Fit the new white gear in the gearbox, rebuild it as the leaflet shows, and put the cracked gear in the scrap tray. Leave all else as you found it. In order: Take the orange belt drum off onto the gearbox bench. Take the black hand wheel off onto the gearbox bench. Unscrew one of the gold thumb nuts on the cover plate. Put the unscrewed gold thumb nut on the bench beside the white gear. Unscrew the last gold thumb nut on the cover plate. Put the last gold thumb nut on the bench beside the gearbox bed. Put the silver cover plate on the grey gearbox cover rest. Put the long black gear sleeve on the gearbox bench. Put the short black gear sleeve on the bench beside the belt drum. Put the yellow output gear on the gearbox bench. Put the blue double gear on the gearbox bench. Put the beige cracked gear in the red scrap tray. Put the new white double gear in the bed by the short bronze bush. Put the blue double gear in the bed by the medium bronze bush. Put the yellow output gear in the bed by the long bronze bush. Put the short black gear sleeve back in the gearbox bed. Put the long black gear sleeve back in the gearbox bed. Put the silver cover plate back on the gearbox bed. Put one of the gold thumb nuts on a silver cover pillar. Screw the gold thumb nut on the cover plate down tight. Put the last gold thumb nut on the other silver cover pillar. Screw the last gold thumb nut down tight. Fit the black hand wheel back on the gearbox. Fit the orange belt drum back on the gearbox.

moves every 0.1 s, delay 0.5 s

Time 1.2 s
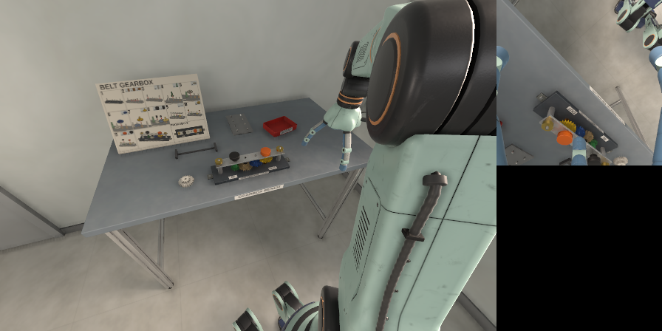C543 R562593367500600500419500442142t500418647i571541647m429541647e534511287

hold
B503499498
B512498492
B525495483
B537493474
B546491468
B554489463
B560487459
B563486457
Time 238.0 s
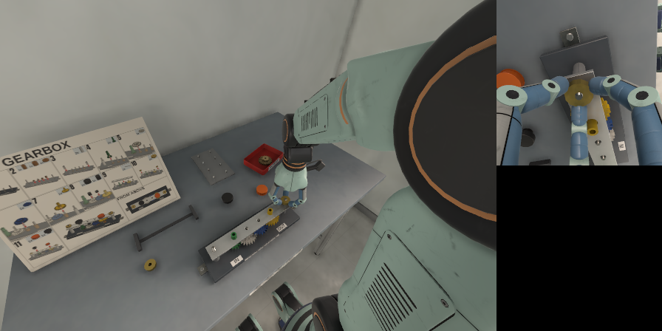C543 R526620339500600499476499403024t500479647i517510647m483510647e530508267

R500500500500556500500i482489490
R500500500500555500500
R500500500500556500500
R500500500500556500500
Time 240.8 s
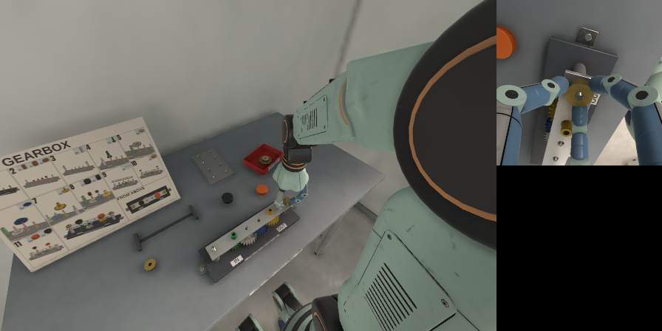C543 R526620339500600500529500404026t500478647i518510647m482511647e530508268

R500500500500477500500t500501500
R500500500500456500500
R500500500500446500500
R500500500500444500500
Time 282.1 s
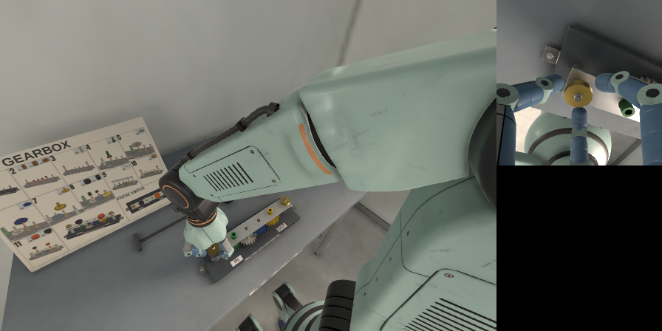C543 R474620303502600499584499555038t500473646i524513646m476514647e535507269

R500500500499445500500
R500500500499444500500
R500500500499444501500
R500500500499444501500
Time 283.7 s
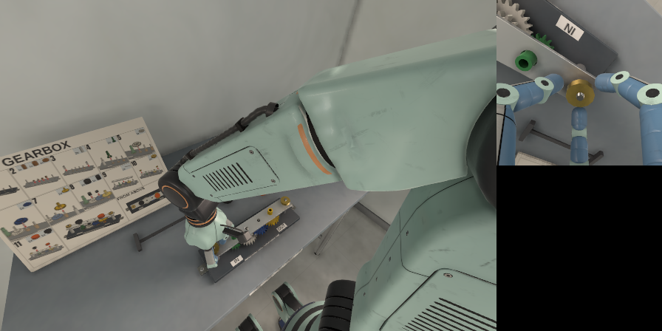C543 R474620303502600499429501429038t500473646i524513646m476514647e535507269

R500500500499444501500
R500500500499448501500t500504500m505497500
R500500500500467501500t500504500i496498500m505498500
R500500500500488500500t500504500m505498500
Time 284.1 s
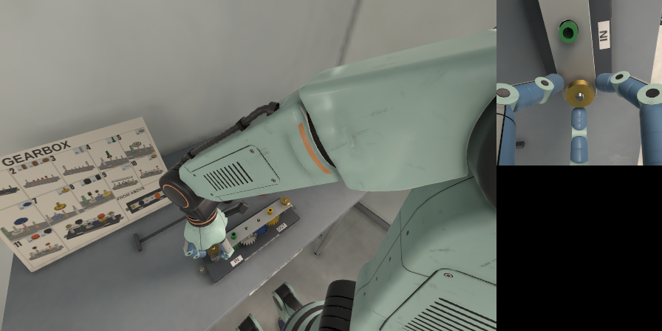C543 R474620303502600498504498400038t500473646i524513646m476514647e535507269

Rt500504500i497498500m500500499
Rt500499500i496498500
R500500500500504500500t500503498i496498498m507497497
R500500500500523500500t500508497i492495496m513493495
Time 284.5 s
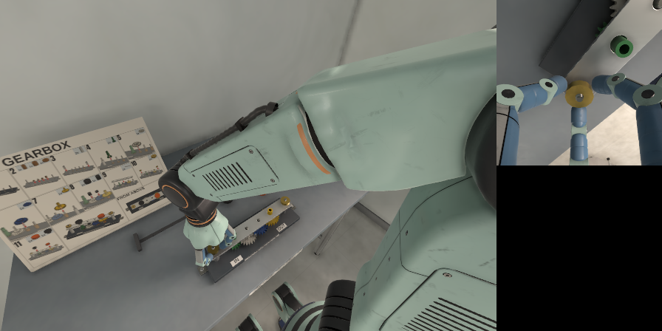C543 R473620303502600499573498431029t500478646i520511646m480511647e535507269

R500500500501544500500t500510496i490494494m515492494
R500500500501554499500t500510496i488495494
R500500500501555499500t500511495i486494493m514490493
R500500500501555499500t500512494i484493492m515490492
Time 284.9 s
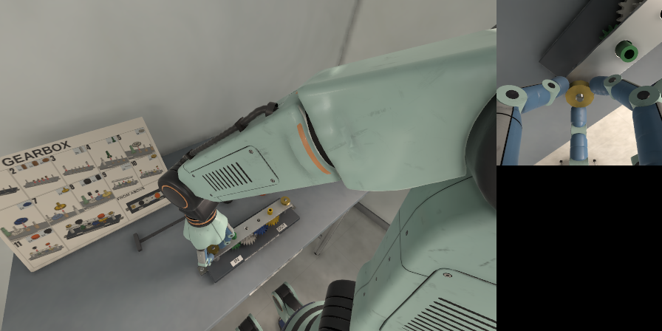C543 R474620303502600499575498434026t500479647i517510647m480511647e535507269

R500500500501555500500t500513494m516489491
R500500500501556500500i483493492
R500500500501556499500m515490492
R500500500501556499500
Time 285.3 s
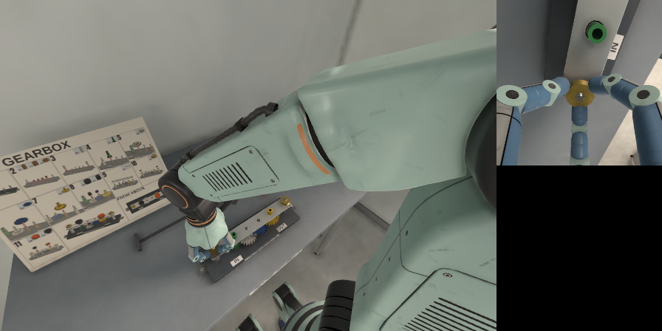C543 R473620303502600499520498402023t500480646i518509646m483510646e535507269

R500500500501556499500
R500500500501556500500
R500500500501555500500
R500500500500555499500
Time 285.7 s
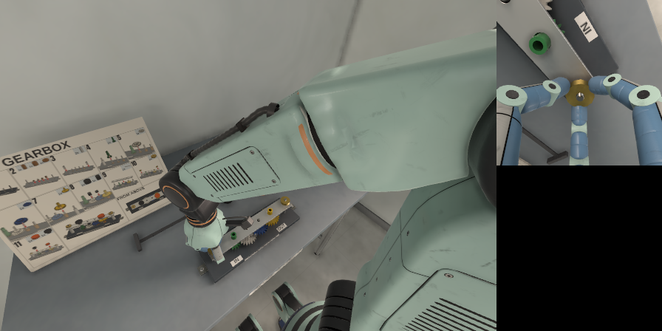C543 R473620303502600499442500419022t500481646i518509646m483509646e535507269

R499500500500555499500
R499500501501557499500
R500500501501556500500
R500500500501555500500
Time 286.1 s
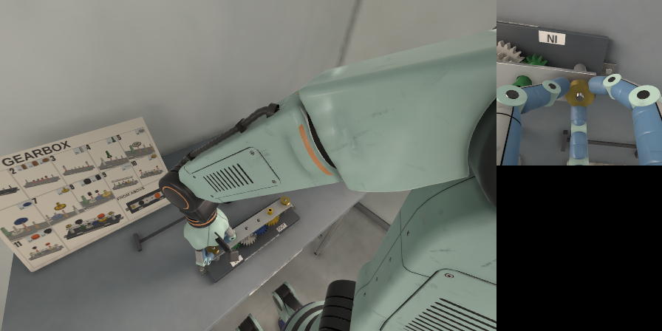C543 R474620303502600499401502489022t500481646i518509646m483509646e535507269

R499500501501556499500
R499500501501556499500
R500500501501556500500
R500500501501555500500
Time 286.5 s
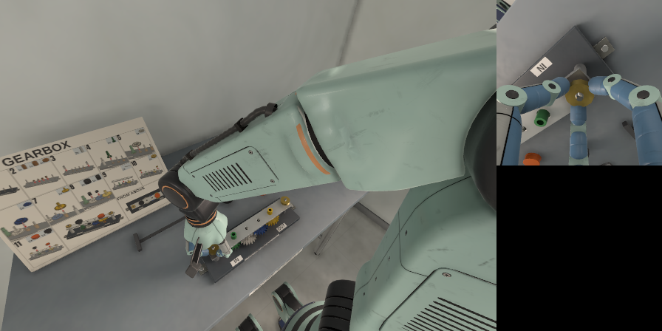C543 R474620303502600499425502566022t500480646i517509646m483509646e535507270

R500500501501556499500
R500500501501555499500
R500500501501556500500
R500500501501556500500
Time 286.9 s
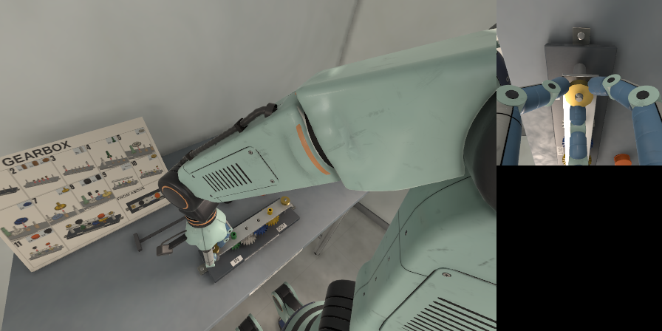C543 R474620303502600499499501600022t500480646i517509646m483508646e535507270

R500500501501556499500t500510496i488494494m513494494
R500500501501556499500t500503498i496498498m505498498
R500500500501552499500t500499500i501500500m499500500
R500500500501532500500t500497500i503502500m498501500
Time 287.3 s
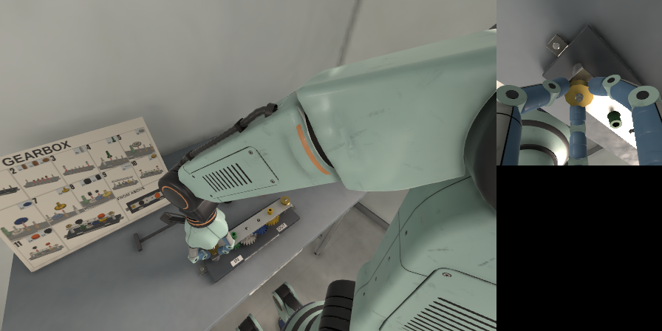C543 R474620303502600499573499568022t500480646i516509646m482508646e535507269

R500500500500512500500t500495500i504503500m496502500
Rt500494500i505504500m495503499
Rt500496500
R500500500500496500500m498502500
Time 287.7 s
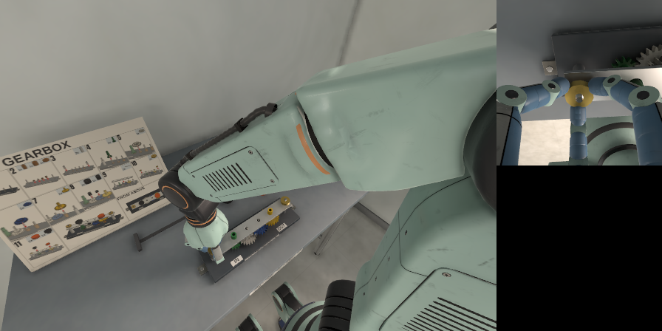C543 R473620303502600499600498492024t500479646i517510646m481509647e535507269

R500500500500476500500
R500500500499456501500
R500500500499447501500
R500500500499445501500
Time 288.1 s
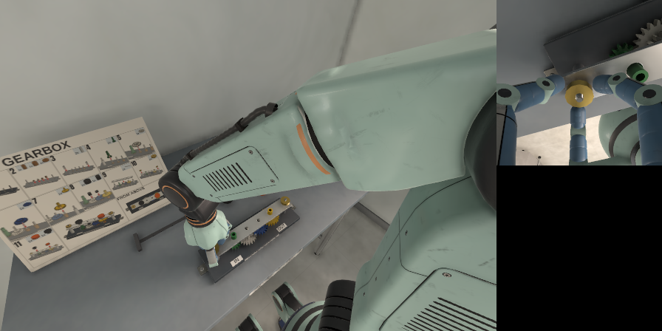C543 R473620303502600499596498473035t500474646i522513646m477512646e535507269

R500500500499444500500m501500500
R500500500499444500500
R500500500499445501500
R500500500499445501500
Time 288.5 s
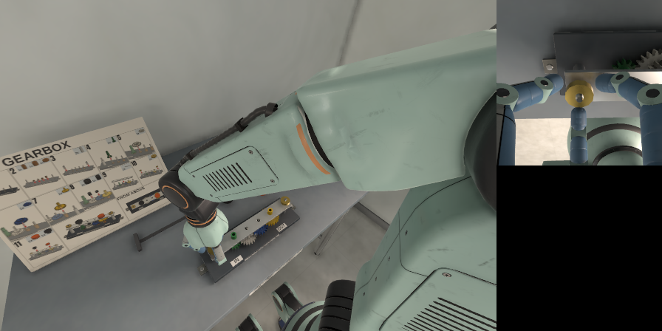C543 R473620303502600499599499517038t500473646i523514646m476513647e535507269

R500500500499445501500
R500500500499444501500
R500500501499444501500
R500500500499444500500
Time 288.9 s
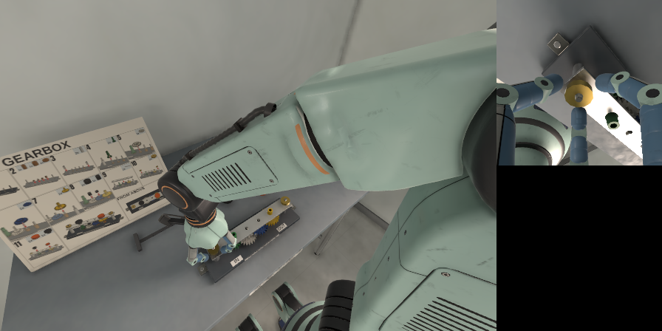C543 R473620303502600499553500585038t500473646i524514646m477513647e534507269

R500500500499445500500
R500500500499444501500
R500500500499444501500
R500500500499444500500
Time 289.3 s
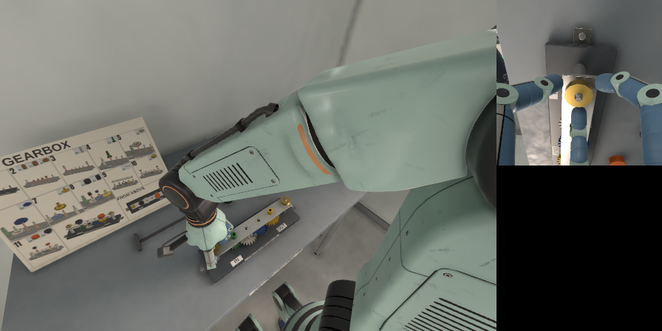C543 R473620303502600499474502596038t500473646i524514646m477513647e535507269

R500500500499444500500
R500500500499444501500
R500500500499445501500
R500500500500445501500
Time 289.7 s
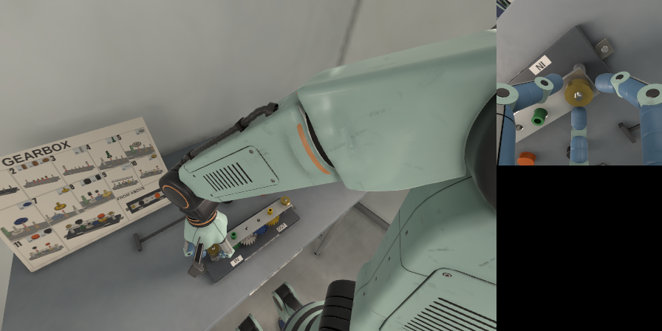C543 R473620303502600499411502545038t500473646i524514646m477513647e535507269

R500500500500444501500
R500500500499444500500
R500500500499445500500
R500500500499445501500
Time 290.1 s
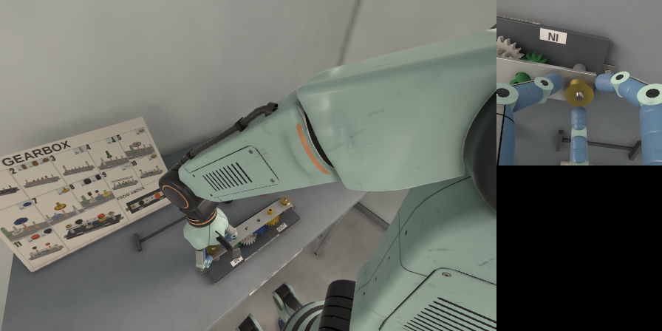C543 R473620303502600498407501464038t500473646i524514646m477513647e535507269

R500500500499444501500
R500500500499444501500t500504500i497498500m504498500
R500500500499444500500
R500500500500448500500t500504500i497498500m504498500
